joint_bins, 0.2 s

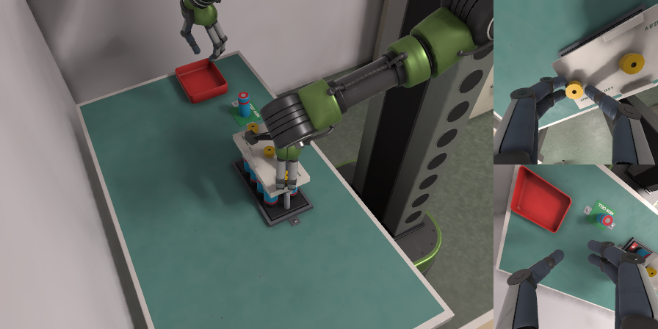R joints 1 -20 103 -36 -62 -115, 363 -285 904, 0 0 -100, -58 82 0, 35, tips 0 -26 145, 12 26 146, -12 26 146. L joints -9 -8 81 36 -90 60, 346 116 833, 2 0 -100, -54 -84 -1, 27, tips 0 22 145, 12 -22 147, -12 -21 146. Torso joints 829. Base. Camera 635 618 1557, -24 -60 -76, -90 43 -6

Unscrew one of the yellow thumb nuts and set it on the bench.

128 128 128 128 128 128 72 128 128 128 128 128 128 128 128 128 114 139 116 89 97 59 56 128 128 128 128 128 128 128 128 128 128 128 128 128
